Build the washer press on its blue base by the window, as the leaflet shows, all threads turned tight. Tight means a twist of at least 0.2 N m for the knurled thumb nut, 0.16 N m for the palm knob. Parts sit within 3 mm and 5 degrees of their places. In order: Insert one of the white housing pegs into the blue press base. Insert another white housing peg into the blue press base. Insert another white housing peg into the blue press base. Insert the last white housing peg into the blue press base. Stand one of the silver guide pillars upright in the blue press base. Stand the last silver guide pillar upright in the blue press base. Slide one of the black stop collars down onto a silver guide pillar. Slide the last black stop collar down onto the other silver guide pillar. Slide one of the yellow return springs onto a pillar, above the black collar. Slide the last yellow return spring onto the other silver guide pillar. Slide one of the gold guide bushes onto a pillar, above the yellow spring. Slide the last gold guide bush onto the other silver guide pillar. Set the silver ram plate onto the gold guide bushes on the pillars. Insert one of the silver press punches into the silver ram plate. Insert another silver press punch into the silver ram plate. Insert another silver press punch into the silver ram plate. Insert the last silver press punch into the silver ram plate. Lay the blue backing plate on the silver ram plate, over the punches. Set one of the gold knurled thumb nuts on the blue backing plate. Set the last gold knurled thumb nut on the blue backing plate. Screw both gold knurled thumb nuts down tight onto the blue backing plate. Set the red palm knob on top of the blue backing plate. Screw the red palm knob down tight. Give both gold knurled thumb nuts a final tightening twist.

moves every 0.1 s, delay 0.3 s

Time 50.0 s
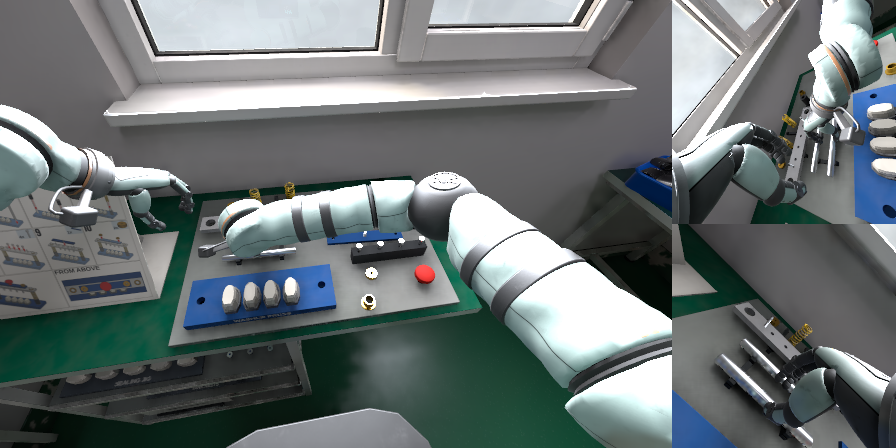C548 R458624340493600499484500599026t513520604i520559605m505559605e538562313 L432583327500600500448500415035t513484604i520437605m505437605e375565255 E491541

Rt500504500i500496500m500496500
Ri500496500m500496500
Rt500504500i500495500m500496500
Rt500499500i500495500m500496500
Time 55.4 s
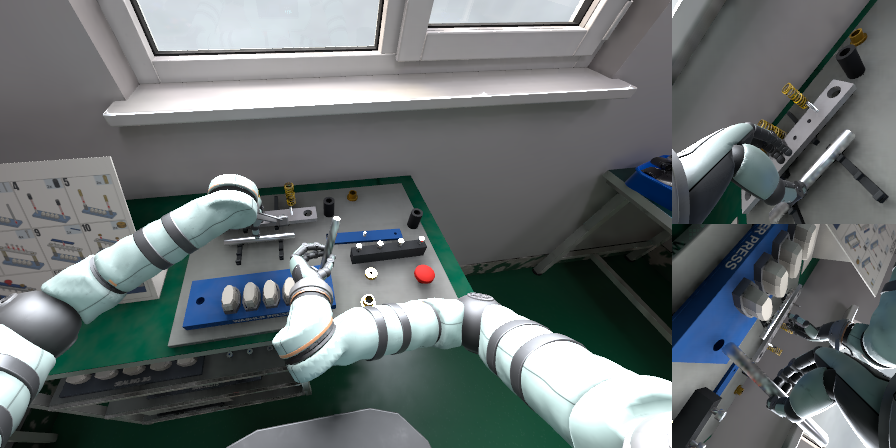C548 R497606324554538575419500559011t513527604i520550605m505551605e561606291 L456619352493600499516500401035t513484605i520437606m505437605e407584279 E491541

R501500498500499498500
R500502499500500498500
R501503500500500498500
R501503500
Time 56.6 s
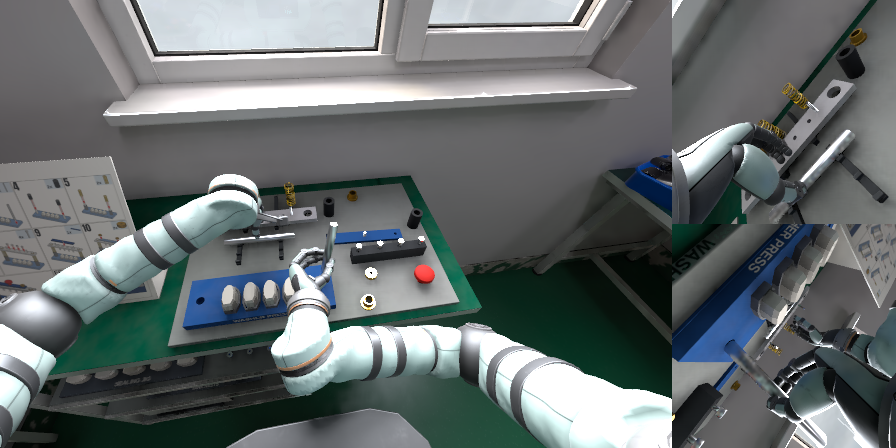C548 R497608322557525578419502558011t513527604i520551605m505550605e561614281 L456619352493600499516500401035t513484605i520437606m505437605e407584279 E491541

R497505495504500497500
R499505497502500499500
R501503498
R501501499
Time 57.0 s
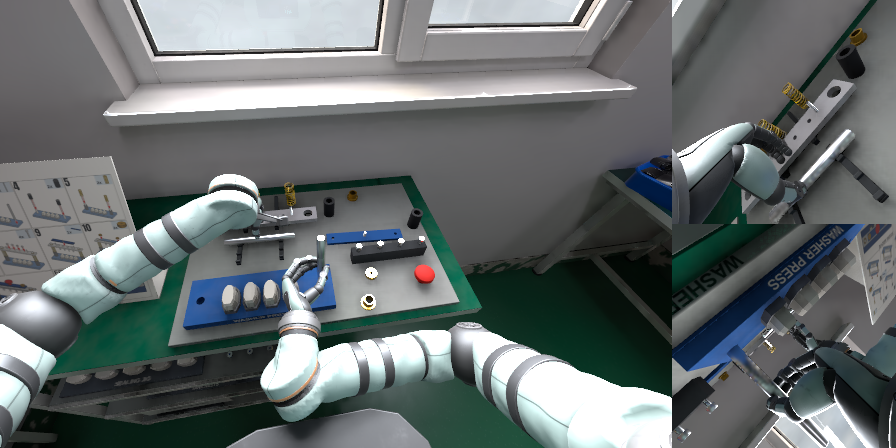C548 R494610319559507581419503559011t513527604i520551605m505550604e558614281 L456619352493600499516500401035t513484605i520437606m505437605e407584279 E491541

hold
hold
hold
hold
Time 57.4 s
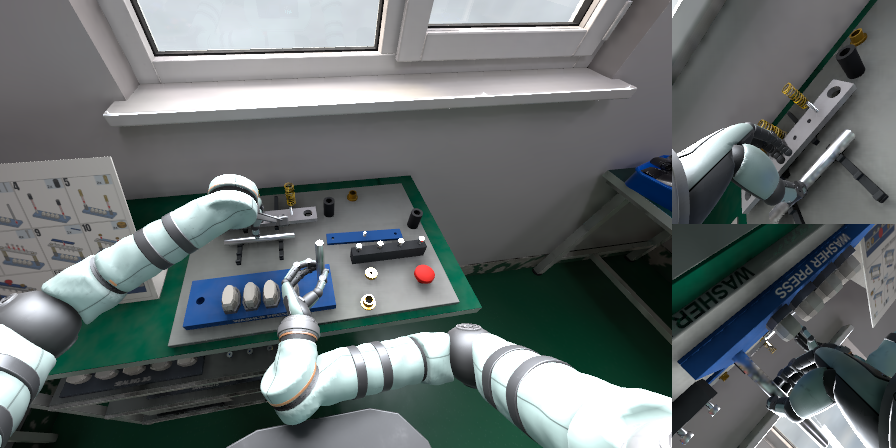C548 R494612319559506581419502559011t513527604i520551605m505550604e558614281 L456619352493600499516500401035t513484605i520437606m505437605e407584279 E491541

Rt499510497i499494498m500495498 L500501499t500496500i500505500m500503501
R500498498t500502500i500499500m500499500 L500505498t500495500i500506500m500504501
R499498497t500499500i500501500m500501500 L501511498499499500500t500495500i500506500m500505500
R499498497t500499500i500502500m500502500 L500516498t500496500i500506500m500506500
R497498494t500499500i500502500m500502500 L500516498t500496500i500506500m500506500
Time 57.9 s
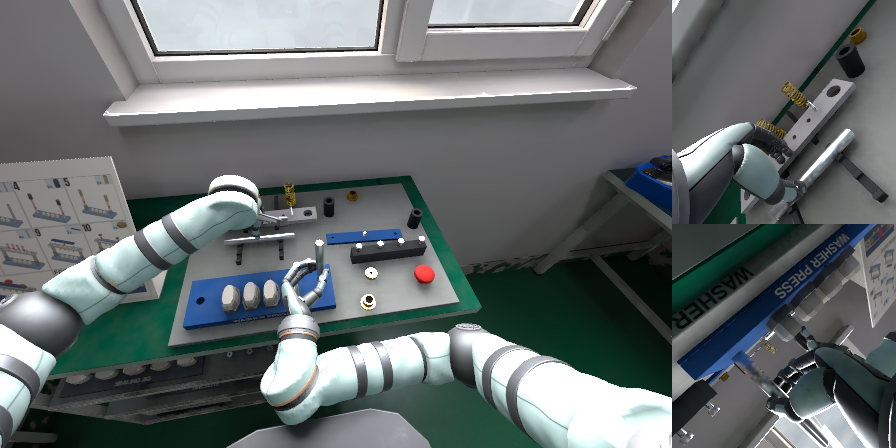C548 R494612319559506581419502559011t513527604i520551605m505550605e558614281 L456620352493600499516500401031t513482605i520439606m505438605e407584279 E491541

R493497489t500498500i500502500m500503500 L501513498t500496500i500506500m500505500
R490489485499500500500t500494500i500507500m500507500 L501507499t500496500i500506500m500506500
R490479485497500501500t500488500i500512500m500512500 Lt500495500m500506500
R496463492494500502500t500487500i500514500m500513500 Lt500497500i500500499m500506500
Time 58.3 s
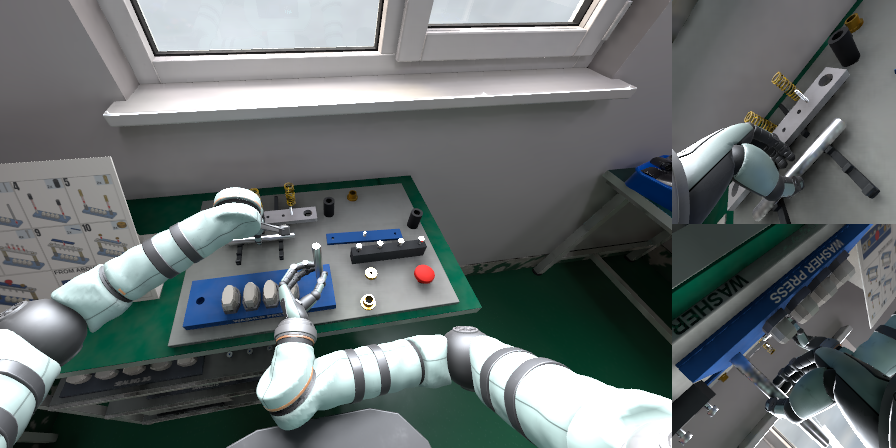C548 R492611317559506581419502559016t513525605i520553605m505553605e557614280 L456627351493600498517499401019t513477605i520447606m505445606e408587278 E491541

R503449500491500503500e481497502 Lt500497499i499504499m500502499
R509441506490501504500m500505500e477494504 Lt500490497i499507498m500505497
R515440512490501505500e473492503 Lt501484494i498510497m500508495
R523445518490501505500e477489507 Lt502482493i498510496
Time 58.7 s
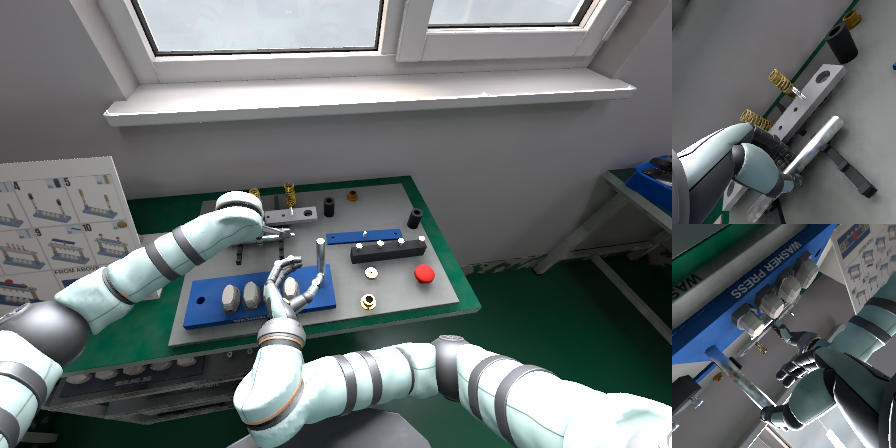C548 R490599313558514580419505558040t513513605i520566605m505566605e550616277 L456629352493600498516500401013t513475605i520449606m505450607e408588278 E491541

R531452524490501505500e484485515
R538465531491501506500e496487518 Lt501483494m499508496
R544479536491501507500e507492516 L501495499
R547493539491501507500e523496516 L500486498501500498500
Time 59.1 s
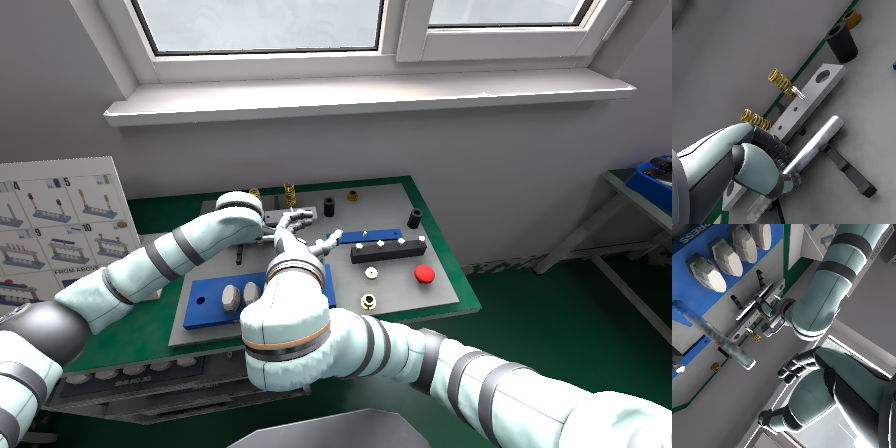C548 R498576320557531576419509558046t513510605i520569605m505569605e539613278 L456629352493600498516499401011t513474604i520451606m506450605e408588278 E491541

R548505539492502507500e536498514 L498476495501500494500
R547515537492502508500e549501511 L492471484502500484500
R545522536492502508500e561499509 L485467472505500472500
R542528534492502508500e562499502 L478467460507500461500
